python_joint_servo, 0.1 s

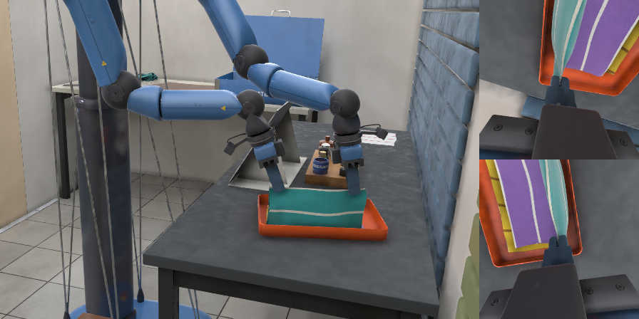R joints -35 12 81 1 -71 -3, 500 81 125, 30 22 -93, 61 -79 0, 2. L joints -5 32 52 -8 -76 -136, 652 199 126, 16 12 -98, -61 79 0, 2. Torso joints 837. Base. Camera 1186 -946 568, -60 75 -29, 77 63 4
right.servo_j([-0.609, 0.210, 1.411, 0.015, -1.241, -0.050])
right.gripper.move(0.002)
left.servo_j([-0.081, 0.565, 0.905, -0.138, -1.318, -2.373])
left.gripper.move(0.002)
torso.move(0.837)
base.move(0.000, 0.000, 0.000)

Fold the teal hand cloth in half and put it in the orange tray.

right.servo_j([-0.633, 0.209, 1.388, 0.006, -1.217, -0.027])
right.gripper.move(0.001)
left.servo_j([-0.066, 0.538, 0.926, -0.137, -1.312, -2.388])
